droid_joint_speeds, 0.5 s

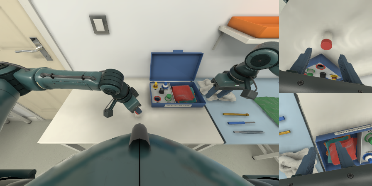R joints 77 79 -71 120 86 -90 40, 394 -348 161, 14 1 -99, 0 100 1, 44. L joints 84 33 -91 127 69 -74 44, 362 22 116, 21 -28 -94, 79 61 0, 60. Torso joints 349. Base. Head 0 48. Camera 108 0 495, 67 0 -74, 0 -100 0

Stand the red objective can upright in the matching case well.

[0.00, 0.00, 0.00, 0.00, 0.00, 0.00, 0.00, 0.60, -0.01, 0.02, -0.01, 0.01, -0.01, 0.00, 0.00, 0.45, 0.000, 0.000, 0.000, 0.000, 0.00, 0.00]
